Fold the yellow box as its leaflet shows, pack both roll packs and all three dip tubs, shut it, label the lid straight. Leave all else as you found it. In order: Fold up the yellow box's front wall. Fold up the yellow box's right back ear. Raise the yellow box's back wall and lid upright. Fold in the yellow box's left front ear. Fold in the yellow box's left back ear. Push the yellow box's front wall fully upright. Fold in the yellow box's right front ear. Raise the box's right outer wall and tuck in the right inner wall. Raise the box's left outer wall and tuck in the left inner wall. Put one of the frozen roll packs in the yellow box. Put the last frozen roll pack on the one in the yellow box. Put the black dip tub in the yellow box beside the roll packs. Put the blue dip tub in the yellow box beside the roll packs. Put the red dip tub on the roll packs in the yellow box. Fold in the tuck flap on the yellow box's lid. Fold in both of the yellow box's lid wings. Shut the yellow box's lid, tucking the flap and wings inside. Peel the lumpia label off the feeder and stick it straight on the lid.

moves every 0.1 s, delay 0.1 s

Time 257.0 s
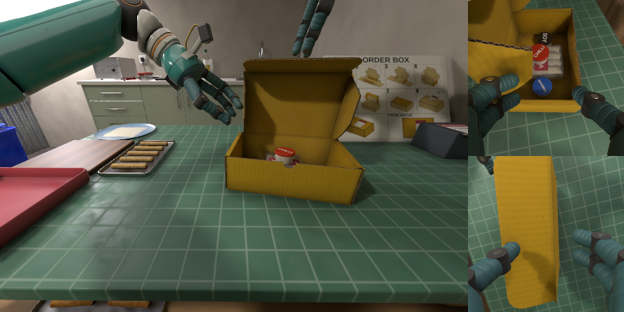C526 R533489347477597505521500598055t500463645i512536647m488536646e593459292 L498516341574567489479507402056t500537646i512464646m488464647e420504286 E500526

R500506500 Li500500501
R500508499
R499510497501500499500 L500501500
R498511493501500498500 L499503497
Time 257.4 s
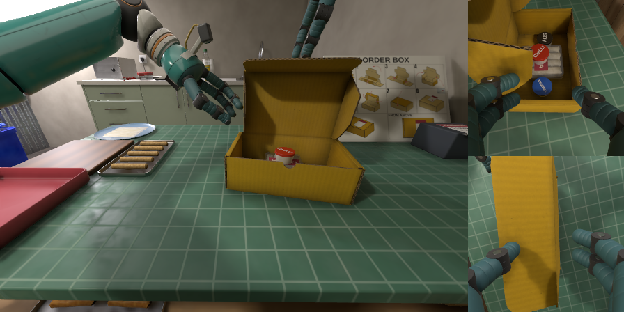C526 R533493347477597506521499598056t500463645i512536647m488536646e594461292 L498516341574567489479507402056t500537646i512464647m488464647e420504286 E500526

R497511488502500496500 L499505494
R496510485502500495500 L499506494i500500499
R497510485502500495500i500499500 L499506494
R497510487503501496500t500501500m500499500 L499506494500501500500
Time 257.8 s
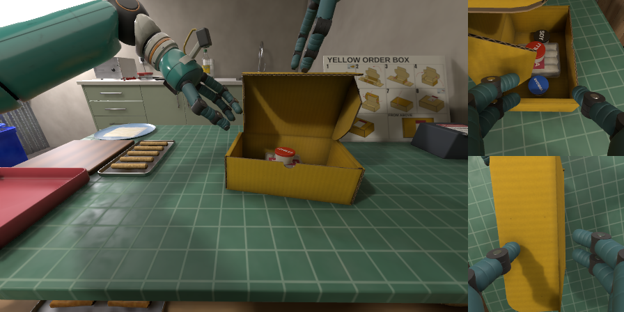C526 R532497341484598509520495598055t500463645i512536647m488536646e596463291 L497519338574567489479507402055t500537646i512464647m488464647e419506284 E500526

R497511488503501496500 L499505495
R497511489503500497500 L499505495
R497511490503500497500 L499505496
R498511492504500496500t500504500i500497500m500497500 L499505497
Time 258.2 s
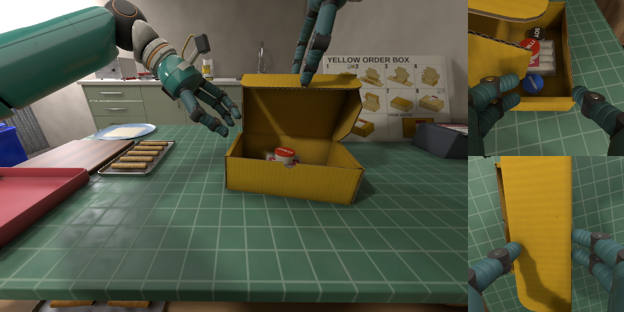C526 R531502336489598514521489597054t500464645i512535647m488536646e598465290 L497521336573567488478507403056t500537646i512464646m488464647e418508282 E500526

R498510494504500496500t500507499i500494499m500495499 L499504497
R499510495504500497500t500508499i500493499m500494499 L499504497
R499510495504501497500 L500504498
R499510496504501496500t500502500i500498500m500498500 L500503498
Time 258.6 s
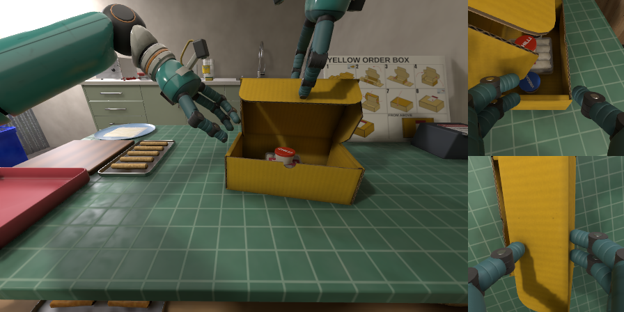C526 R530506334494598521520481596044t500470645i512531646m488532646e599466289 L496523335573567488478507403055t500537646i512464646m488464647e417510281 E500526

R499509498504500496500t500502500i500497500m500497500 L500503498
R500509499504500496500t500501500i500498500m500498501 L499503499
R500508499504501497500
R500507499504501497500t500500501i500499500 L500501500
